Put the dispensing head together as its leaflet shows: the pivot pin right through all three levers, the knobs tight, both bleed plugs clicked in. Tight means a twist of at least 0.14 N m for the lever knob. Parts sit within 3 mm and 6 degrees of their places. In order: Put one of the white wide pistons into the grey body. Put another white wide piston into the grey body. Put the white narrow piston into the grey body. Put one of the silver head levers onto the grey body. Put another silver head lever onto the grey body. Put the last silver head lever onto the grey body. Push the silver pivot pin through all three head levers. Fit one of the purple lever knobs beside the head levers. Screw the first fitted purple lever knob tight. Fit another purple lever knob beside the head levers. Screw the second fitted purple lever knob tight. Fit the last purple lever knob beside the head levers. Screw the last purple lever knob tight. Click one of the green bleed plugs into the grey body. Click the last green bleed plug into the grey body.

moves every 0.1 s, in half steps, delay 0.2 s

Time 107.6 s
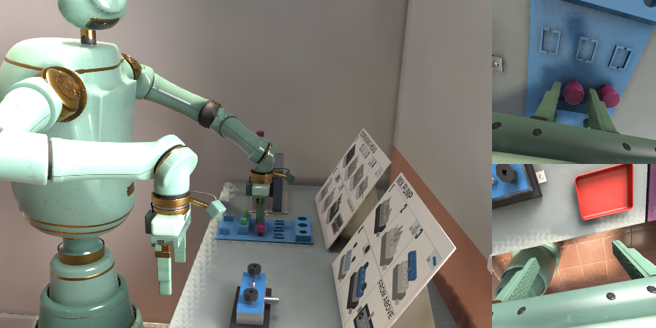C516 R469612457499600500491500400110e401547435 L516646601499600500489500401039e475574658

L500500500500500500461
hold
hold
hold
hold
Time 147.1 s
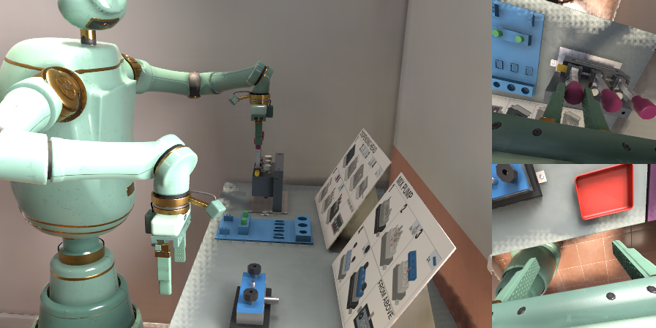C516 R469612457499600500491500400110e401547435 L515596649500600500530500595026e459556691

L499500499500612500500
L500500500499570501500
L500500500499516501510
L497500500500454500500
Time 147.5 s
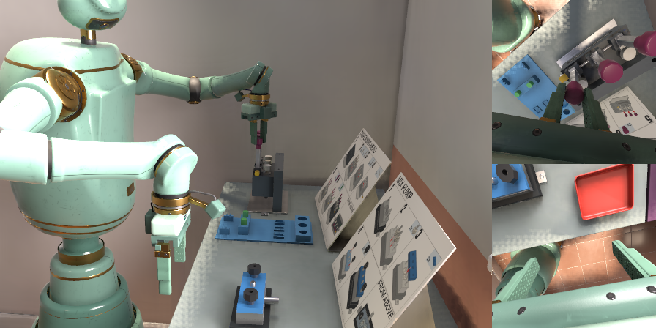C516 R469612457499600500491500400110e401547435 L515596648500600500587500550026e459560690

L499500501500406500500
L500498500499386499500e499484507
L500498500499384499500
L500500500500382500500
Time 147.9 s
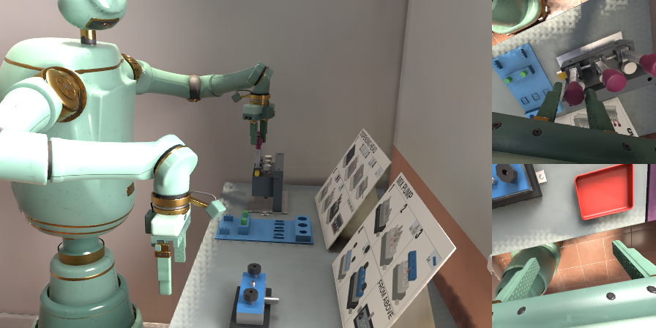C516 R469612457499600500491500400110e401547435 L515596648500600500547500588036e459557691

L500498500500382500500
L499498501500382500500
L499498501500382500500
L500498500500382500500
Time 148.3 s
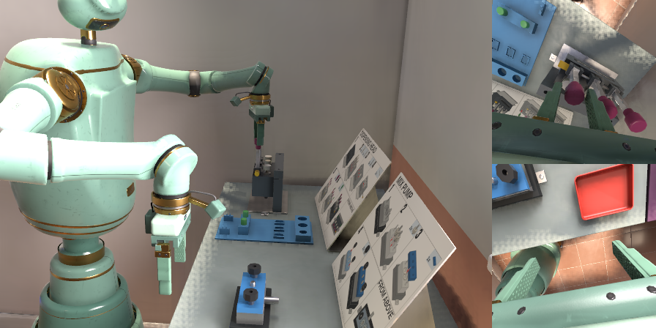C516 R469612457499600500491500400110e401547435 L515596648500600500461500592036e459553693

L500500500500382500500
L499500499499384499500
L497498500499382499500
L499498501499384501500
